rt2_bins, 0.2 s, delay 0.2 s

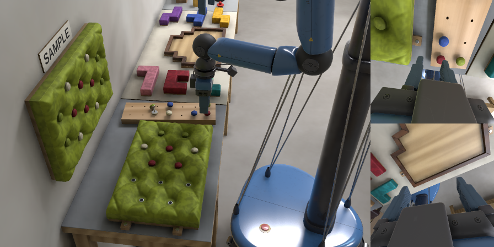R 506 -259 219, 0 0 -100, 0 -100 0, 94. L 332 213 81, 0 1 -100, 26 -97 -1, 36. Base. Camera -65 1231 886, 33 -71 -63, -92 -40 -3

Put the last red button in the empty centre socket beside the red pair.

0 128 128 128 128 128 128 0 127 125 125 128 128 128 157 128 128 128
